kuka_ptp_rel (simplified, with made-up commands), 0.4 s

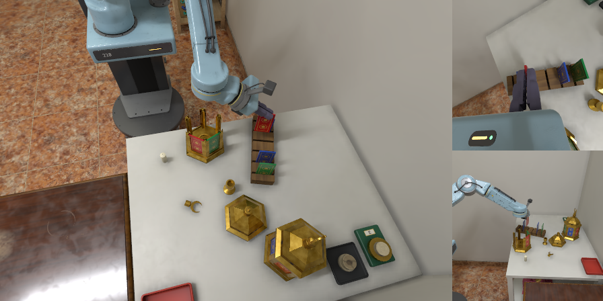R joints -47 59 -40 79 -52 -70 -92, 667 413 170, 27 79 -56, 94 -33 0, 2. Torso joints 514. Camera 1030 179 707, -45 15 -88, 24 97 5

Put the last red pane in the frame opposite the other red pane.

PTP_REL {A1 -3.89, A2 -10.33, A3 -4.28, A4 18.02, A5 2.54, A6 2.06, A7 -6.26}
GRIP(0.0)
